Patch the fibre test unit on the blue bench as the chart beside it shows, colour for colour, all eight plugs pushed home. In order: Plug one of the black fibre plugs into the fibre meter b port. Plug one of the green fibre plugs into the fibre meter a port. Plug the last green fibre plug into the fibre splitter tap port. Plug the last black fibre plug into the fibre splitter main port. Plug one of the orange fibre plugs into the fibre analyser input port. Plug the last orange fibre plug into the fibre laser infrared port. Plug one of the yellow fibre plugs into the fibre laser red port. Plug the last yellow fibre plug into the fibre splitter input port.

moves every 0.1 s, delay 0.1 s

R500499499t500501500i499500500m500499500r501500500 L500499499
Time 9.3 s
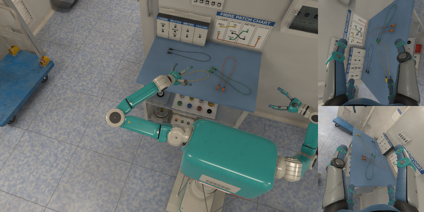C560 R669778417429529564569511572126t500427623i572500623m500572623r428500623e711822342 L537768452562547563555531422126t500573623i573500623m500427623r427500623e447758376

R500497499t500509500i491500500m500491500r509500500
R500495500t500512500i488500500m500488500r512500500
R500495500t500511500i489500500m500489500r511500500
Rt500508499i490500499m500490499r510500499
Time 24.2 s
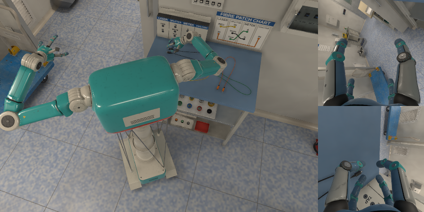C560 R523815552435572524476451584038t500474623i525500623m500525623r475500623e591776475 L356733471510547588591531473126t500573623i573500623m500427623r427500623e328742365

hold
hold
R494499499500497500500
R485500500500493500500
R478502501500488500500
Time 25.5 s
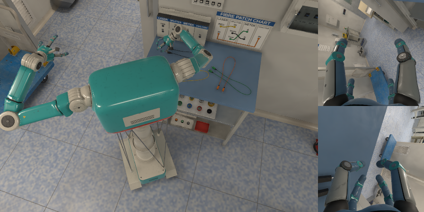C560 R500819553432572487436451560038t500474623i525500623m500525623r475500623e566778496 L356733472510547588591531473126t500573623i573500623m500427623r427500623e328742365

R478503500500482500500
R478503500500482500500
R477503501500482499500
R476504501501482499500
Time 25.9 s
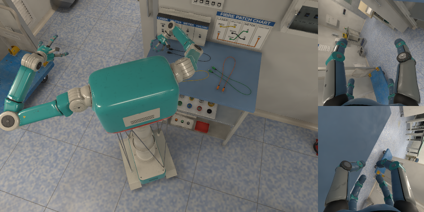C560 R490821553438572469423451540038t500474623i525500623m500525623r475500623e550774505 L356733472510547588591531473126t500573623i573500623m500427623r427500623e328742365

R476505501501482500500
R478505501500484500500
R483503500500488499500
R491502498500493499500e452474502
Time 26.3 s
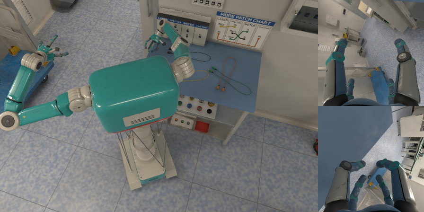C560 R480823554448572454415451520038t500474623i525500623m500525623r475500623e525764511 L356733472510547588591531473126t500573623i573500623m500427623r427500623e328742365

R497500498e472484499
Re489493499
hold
hold
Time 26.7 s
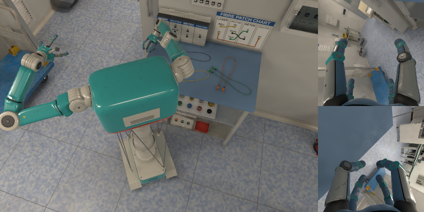C560 R479823553450572452414451516038t500474623i525500623m500525623r475500623e517759511 L356733472510547588591531473126t500573623i573500623m500427623r427500623e327742365

hold
R504496502500501500500e524511499
R509491501501503500500e545522501
R512490499500503500500e542517498
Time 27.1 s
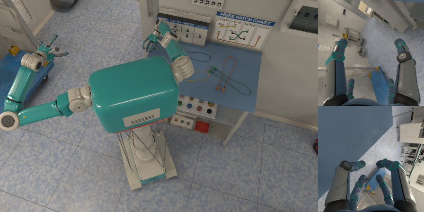C560 R480822554450573453414452517038t500474623i525500623m500525623r475500623e527764511 L356733472510547588591531473126t500573623i573500623m500427623r427500623e327742365

R515488503500506501500e532509498
R523493506500511500500
R533494511500515500500
R537497512499517499500
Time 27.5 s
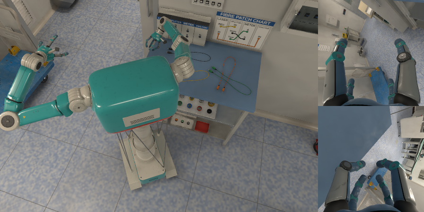C560 R488819556444573460417452527038t500474623i525500623m500525623r475500623e543768509 L356733472510547588591531473126t500573623i573500623m500427623r427500623e327742365

R534499511499519499500
R530500510500519500500
R530500509500518500500
R530500508500518500500
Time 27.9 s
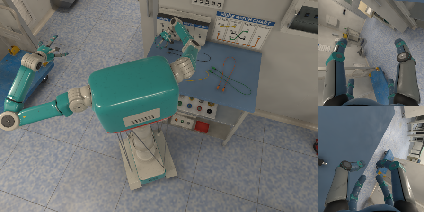C560 R501819560437573474426453547038t500474623i525500623m500525623r475500623e555771505 L356733472510547588591531473126t500573623i573500623m500427623r427500623e327742365

R530500508500519500500
R530499507500519500500e531502485
R530499507500518501500
R531500506501518501500
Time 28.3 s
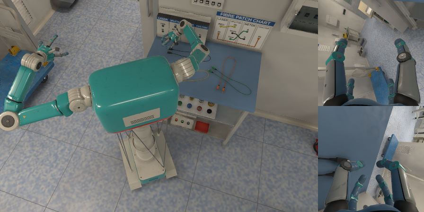C560 R515820564432573494443453568038t500474623i525500623m500525623r475500623e571773496 L356733472510547588591531473126t500573623i573500623m500427623r427500623e327742365

R532501507501518501500
R533502507501518501500
R531505508501516501500
R525511509501513500500
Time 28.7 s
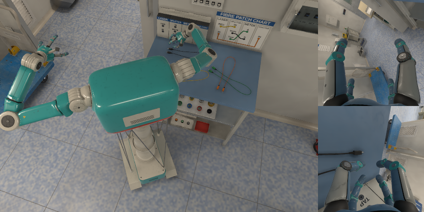C560 R529821568432572514464451580038t500474623i525500623m500525623r475500623e580774489 L356733472510547588591531473126t500573623i573500623m500427623r427500623e327742365

R516515509500510500500
R505515507500506500500
R498510504
R497504502
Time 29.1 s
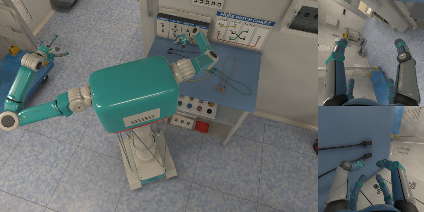C560 R535827571434572522474451583038t500474623i525500623m500525623r475500623e579777488 L356733472510547588591531473126t500573623i573500623m500427623r427500623e327742365

R499501500
hold
hold
R492502497500501500500
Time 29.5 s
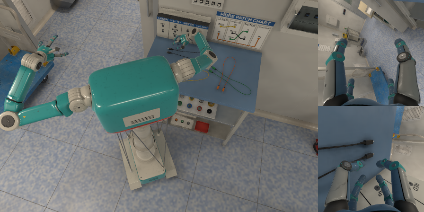C560 R534828571435572522474451583038t500474623i525500623m500525623r475500623e578777488 L356733472510547588591531473126t500573623i573500623m500427623r427500623e327742365

R483506495500502500500
R480510495500502500500
R482512497
R487513498
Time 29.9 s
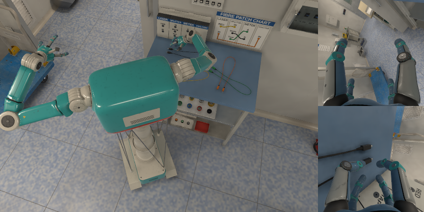C560 R529831570435572524476451584038t500474623i525500623m500525623r475500623e577779487 L356733472510547588591531473126t500573623i573500623m500427623r427500623e327742365

R492511499t500503500i497500500m500497500r503500500
R497507500t500505498i493500498m500493498r507500498
R499503500t500503500i498500500m500498500r502500500
R500502499t500503501i496500501m500496501r504500501
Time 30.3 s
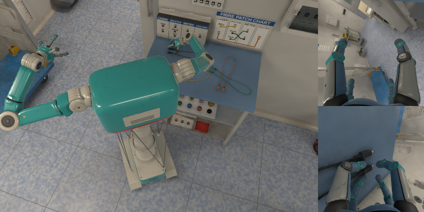C560 R525836570435572524476451584030t500478622i522500622m500522622r478500622e574782488 L356733472510547588591531473126t500573623i573500623m500427623r427500623e328742365

R500502499
R501503499t500503501i497500501m500497501r503500501
R500503500t500503501i495500500m500495500r504500501
R500503500t500503501i494500500m500494500r504500501
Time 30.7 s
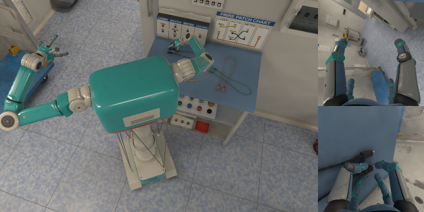C560 R525837570435572524476451584024t500483622i520500623m500520623r482500623e573782488 L356733471510547588591531473126t500573623i573500623m500427623r427500623e328742365

R500503499t500498501i494500500m500494500r499500501
Rt500504498i492500496m500492496r507500496
Rt500513492i480500487m500480487r521500487
Rt500521486i472500478m500472478r530500478
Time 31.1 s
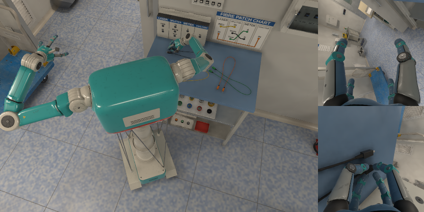C560 R525837570435572524476451584013t500485622i512500622m500512622r485500622e573782488 L356733471510547588591531473126t500573623i573500623m500427623r427500623e328742365

Rt500519488i478500483m500478483r528500480
R500500499500501500500t500520487i480500485m500480485r530500478
R501492499500502500500t500521486i479500483m500480484r531500476
R502484498499503500500
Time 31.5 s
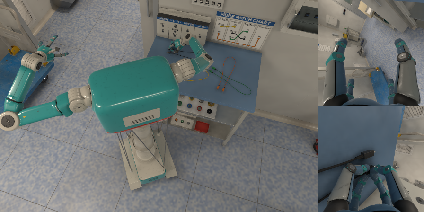C560 R525837570436572525477451584004t500487621i506500617m500505617r486500622e574782487 L356733472510547588591531473126t500573623i573500623m500427623r427500623e327742365

R504480499500509500500t500516490i485500489m500486490r525500483e518491494
R505482498500514500500t500514492i487500492m500489493r523500486
R506485497500517500500
R507487497500518501500
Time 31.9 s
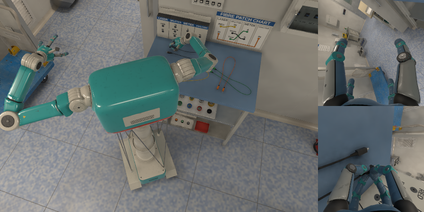C560 R526831570439573532487451586004t500487621i506500617m500505617r486500622e580779484 L356733472510547588591531473126t500573623i573500623m500427623r427500623e327742365

R508489498500518501500
R509491498500518500500
R509494497500518500500t500513492i488500492m500489493r521500486
R510495497500518501500
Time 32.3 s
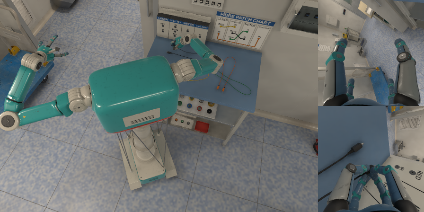C560 R530826569452573549513451586005t500487621i506500618m500505617r486500622e588777478 L356733472510547588591531473126t500573623i573500623m500427623r427500623e327742365

R510495498499518501500
R510495498499519500500
R510496498500519500500t500513493i489500493m500490494r521500487
R509496498501518501500
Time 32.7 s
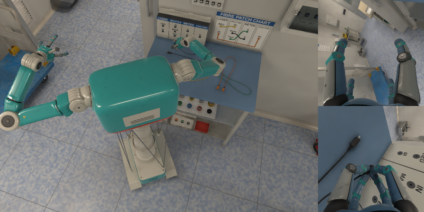C560 R535825569464573559533451581005t500487621i506500618m500505617r486500622e589778475 L356733472510547588591531473126t500573623i573500623m500427623r427500623e327742365

R510496498500518500500
R510495499500519500500
R510495499500519500500e493511496
R510495498500518500500e493510498
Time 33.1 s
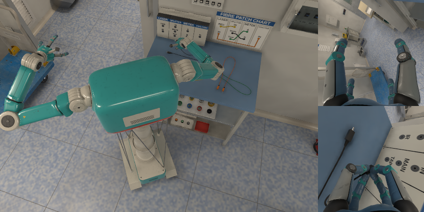C560 R539823568484572567556451566005t500486622i506500618m500505617r486500622e587785471 L356733472510547588591531473126t500573623i573500623m500427623r427500623e327742365

R510495499500518500500t500512493m500491494r520500488e491511498
R511495499500519500500e489511499
R511496500500519500500e488510501
R511496501500518500500e488508503
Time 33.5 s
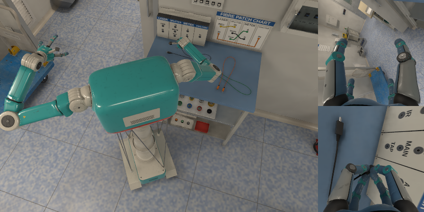C560 R545822567503572569572451548005t500486622i506500618m500505617r486500622e582789471 L356733472510547588591531473126t500573623i573500623m500427623r427500623e327742365

R511497504500517500500e487507506
R510498507500516500500e486506508
R509500509500513500500e487504510
R508500511500510500500e489501510
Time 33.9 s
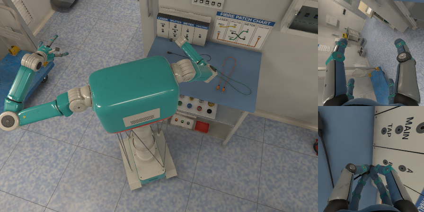C560 R549821569520572566582451529005t500486622i506500618m500505617r486500622e577792474 L356733472510547588591531473126t500573623i573500623m500427623r427500623e327742365

R506501512500506500500
R504501511
R503501507
hold
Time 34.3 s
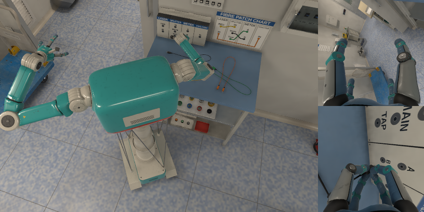C560 R552822574524572565584451523005t500486622i506500618m500505617r486500622e574791477 L356733472510547588591531473126t500573623i573500623m500427623r427500623e327742365

hold
R500498499
R500498501
R502499508500499500500
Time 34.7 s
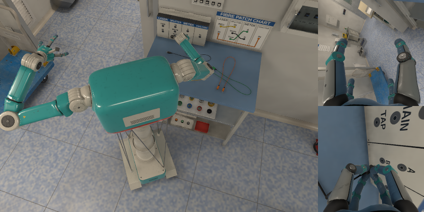C560 R552822574524572565584451523005t500486622i506500618m500505617r486500622e574791477 L356733472510547588591531473126t500573623i573500623m500427623r427500623e327742365

R503500515
R504500515
R503499512
R502498509501500500500
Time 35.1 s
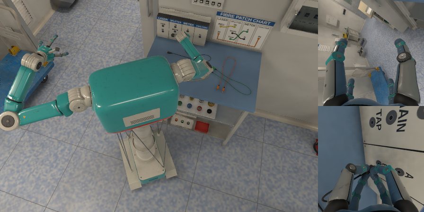C560 R554823580524572565584451524005t500486622i506500618m500505617r486500622e573790481 L356733472510547588591531473126t500573623i573500623m500427623r427500623e327742365

R502499507
R502499506
R502499505
Rt500514492i487500491m500488492r523500485
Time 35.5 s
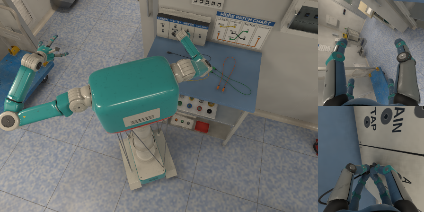C560 R554822583524572565584451524005t500486622i506500618m500505617r486500622e572789482 L356733471510547588591531473126t500573623i573500623m500427623r427500623e327742365

Rt500516490i484500489m500486490r525500483
R501499502t500518488i482500486m500483487r528500480
hold
Rt500518489
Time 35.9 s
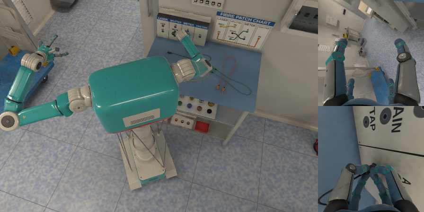C560 R555822583524572565584451524005t500487621i506500618m500505617r486500622e572789482 L356733471510547588591531473126t500573623i573500623m500427623r427500623e327742365

R502500505502500499500t500518489i481500486m500483487r529500479
R502501508503500499500t500518488i481500485m500482486r529500478
R503501509505500499500
R504501510507500498500
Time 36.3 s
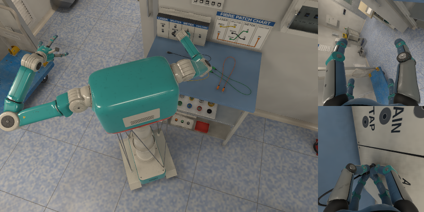C560 R555823584525570567583449523004t500487621i506500617m500504617r486500622e571789482 L356733471510546588591531473126t500573623i573500623m500427623r427500623e327742365

R503502509507499498500t500519488i480500485r530500477
R502502507506499499500t500520487m500481485
R501501505t500520486i479500483m500481484r531500475
R500500502
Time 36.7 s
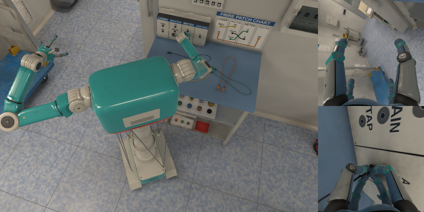C560 R555823585525564572582446519003t500488621i506500617m500504617r486500622e571791480 L356733471510546588591531473126t500573623i573500623m500427623r427500623e327742365

R499499498
R499499496501500500500m500480484r532500475
R499499496
hold
